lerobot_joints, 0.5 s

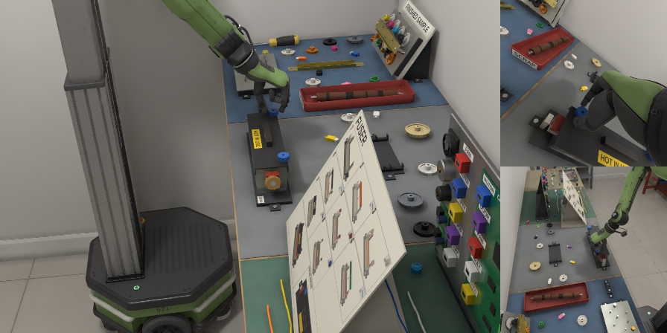R joints -53 98 120 -32 101, 375 -380 100, 0 0 -100, 100 -5 0, 16, tips 16 25 125, 15 66 125, 7 45 69, -10 41 62. Torso joints 816. Base. Camera 175 -1815 843, 8 84 -53, 99 -13 -6
{"j1.pos": -53.2, "j2.pos": 98.4, "j3.pos": 120.1, "j4.pos": -31.8, "j5.pos": 100.9, "grip.pos": 16, "thumb_x.pos": 16.4, "thumb_y.pos": 24.8, "thumb_z.pos": 124.7, "index_x.pos": 15.3, "index_y.pos": 66.3, "index_z.pos": 125.4, "middle_x.pos": 6.9, "middle_y.pos": 44.8, "middle_z.pos": 69.4, "ring_x.pos": -10.0, "ring_y.pos": 41.4, "ring_z.pos": 61.6, "t1.pos": 816.1, "forward.pos": 0.0, "left.pos": 0.0, "turn_left.pos": 0.0}

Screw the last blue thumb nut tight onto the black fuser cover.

{"j1.pos": -53.3, "j2.pos": 98.5, "j3.pos": 120.1, "j4.pos": -31.9, "j5.pos": 101.0, "grip.pos": 0, "thumb_x.pos": 3.8, "thumb_y.pos": 37.3, "thumb_z.pos": 124.6, "index_x.pos": 27.9, "index_y.pos": 53.8, "index_z.pos": 123.7, "middle_x.pos": 6.9, "middle_y.pos": 44.7, "middle_z.pos": 68.5, "ring_x.pos": -10.0, "ring_y.pos": 41.4, "ring_z.pos": 61.3, "t1.pos": 816.1, "forward.pos": 0.0, "left.pos": 0.0, "turn_left.pos": 0.0}
